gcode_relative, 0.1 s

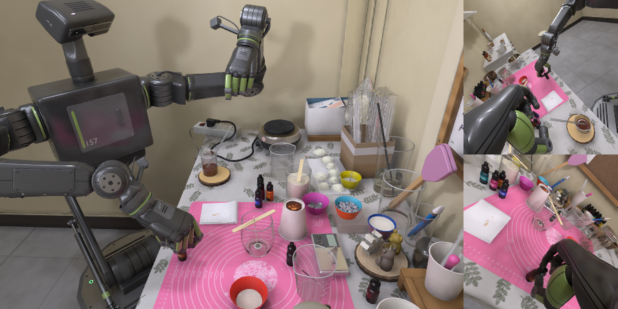R 521 -12 37, 0 0 -100, 72 70 0, 5, tips 18 32 106, 18 60 108, 7 44 64, -10 41 57, -22 41 51. L 343 291 263, -17 -13 -98, -64 77 1, 20, tips 17 -22 107, 17 -72 108, 7 -44 74, -10 -41 66, -22 -39 59. Camera 1001 -206 550, -70 52 -49, 62 78 -7

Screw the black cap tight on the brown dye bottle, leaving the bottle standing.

T1 G91 G1 X-0.4 Y-1.2 Z-0.4 A0.0 B-0.1 C-1.5 S0.0
T1 M100 (thumb) 1.0 1.0 -1.0
T1 M100 (index) 1.0 -1.0 -1.0
T2 G91 G1 X0.0 Y0.0 Z0.0 A0.0 B0.0 C0.0 S20.5
